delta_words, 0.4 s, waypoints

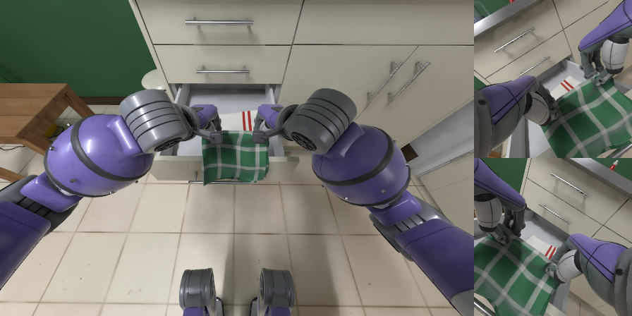R 62 339 288, -14 98 12, -13 -13 98, 0, tips 21 45 122, 20 60 126, 4 55 124, -13 53 122. L -60 339 287, 14 98 12, -14 13 -98, 0, tips 16 -44 122, 21 -59 125, 4 -58 125, -13 -54 122. Base. Head 0 57. Camera 983, 0 84 54, 100 0 0

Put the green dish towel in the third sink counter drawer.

R right 1 down 33 away 42 tipaway 0t497520490i500481493m500494497r500500500 L right 1 down 33 away 42 tipaway 0t503479490i499517493m500508496r500501500 B500500500 E500499
